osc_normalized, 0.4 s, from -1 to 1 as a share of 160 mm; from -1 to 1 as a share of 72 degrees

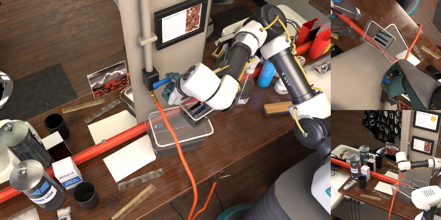R 290 -545 328, 3 -96 -29, -3 29 -96, 1, tips 15 38 123, 15 64 126, 6 44 70, -10 40 62, -21 39 56. Camera 595 -54 1005, -29 -48 -83, -86 51 0

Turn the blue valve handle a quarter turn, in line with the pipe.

[0.025, 0.004, 0.085, -0.016, 0.166, 0.093, 1.00, -0.010, -0.033, 0.033, 0.009, -0.016, -0.023, 0.001, 0.001, -0.027, 0.001, 0.006, -0.021, -0.003, -0.001, -0.010]
